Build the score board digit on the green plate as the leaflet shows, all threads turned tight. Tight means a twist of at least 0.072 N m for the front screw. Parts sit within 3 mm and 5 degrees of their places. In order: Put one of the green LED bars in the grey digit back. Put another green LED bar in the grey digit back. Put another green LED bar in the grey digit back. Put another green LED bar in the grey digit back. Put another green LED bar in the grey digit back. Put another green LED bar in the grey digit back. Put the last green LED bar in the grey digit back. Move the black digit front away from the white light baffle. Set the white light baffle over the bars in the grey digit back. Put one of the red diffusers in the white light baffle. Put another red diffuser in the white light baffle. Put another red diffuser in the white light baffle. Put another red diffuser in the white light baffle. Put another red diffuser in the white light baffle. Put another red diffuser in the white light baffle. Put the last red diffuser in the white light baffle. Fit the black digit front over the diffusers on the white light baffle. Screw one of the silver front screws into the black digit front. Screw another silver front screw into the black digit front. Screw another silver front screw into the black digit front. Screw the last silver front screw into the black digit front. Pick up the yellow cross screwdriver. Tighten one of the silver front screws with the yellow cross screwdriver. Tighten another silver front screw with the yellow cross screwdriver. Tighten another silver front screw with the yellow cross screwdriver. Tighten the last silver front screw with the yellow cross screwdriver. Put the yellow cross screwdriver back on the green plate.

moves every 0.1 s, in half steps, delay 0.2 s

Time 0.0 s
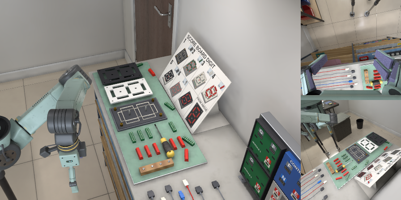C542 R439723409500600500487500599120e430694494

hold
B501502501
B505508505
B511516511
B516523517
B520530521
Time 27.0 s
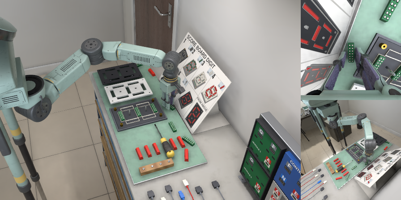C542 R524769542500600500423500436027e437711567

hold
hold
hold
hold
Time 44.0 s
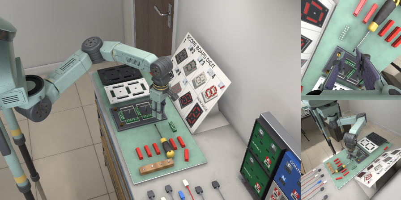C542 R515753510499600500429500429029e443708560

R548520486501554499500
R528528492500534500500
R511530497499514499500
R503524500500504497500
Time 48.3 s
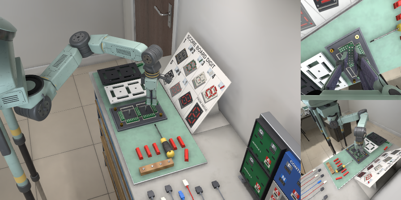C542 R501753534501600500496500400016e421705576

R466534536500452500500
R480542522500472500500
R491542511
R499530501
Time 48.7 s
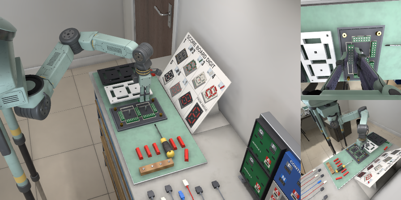C542 R493759542501600500531500405016e411706580

R500516500500500500500
hold
R500502500
hold
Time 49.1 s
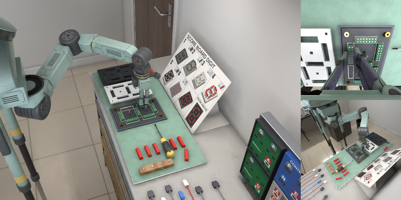C542 R493763542500600500532500405016e411708580

hold
R500504500497500508500
R500508500494498514500
R501512499
R501510499499500504500
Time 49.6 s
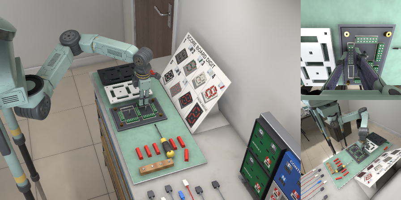C542 R493764542495600498532500405016e413708580

R503506500
R504504501501500499500
R504508501503500492500
R500510500504500487500
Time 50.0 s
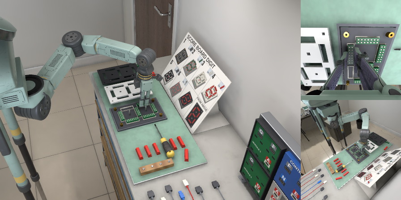C542 R493766542494600498532500405016e414709580

R500508500503500489500
hold
hold
R500506500500500500511
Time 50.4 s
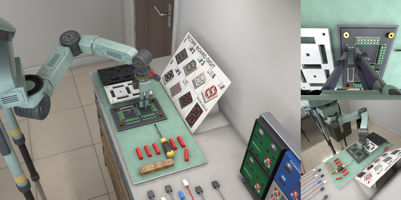C542 R493766542500600500532500405016e411709581

hold
hold
hold
R500496500
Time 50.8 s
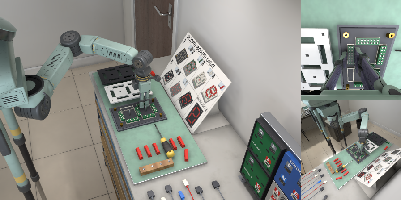C542 R493767542500600500532500405027e412709581

R500480500
R500460503e497486497
R500440514500496500500e494482497
R500432534500492500500e489476497
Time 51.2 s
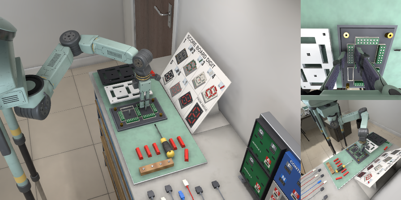C542 R493763543500600500532500405027e411708580

R499452571500486500500
R496480605500478500500
R496496622500474500500
R496500630500472500500
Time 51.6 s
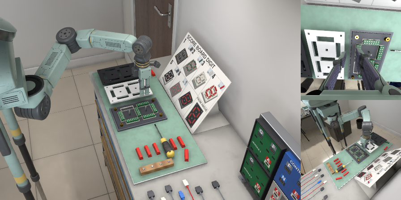C542 R493753556500600500542500409027e407705581

R496500633500472500500
R494502631501474499500
R494502634503472500500
R496502630503472500500
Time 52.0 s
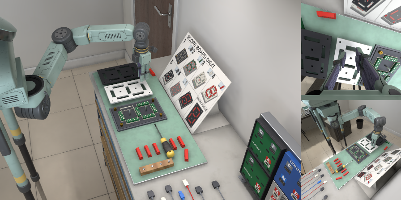C542 R492753584500600499559499419027e402706582

R497500631503472500500
R497502629501474499500
R497510612501476499500
R497520592503480500500
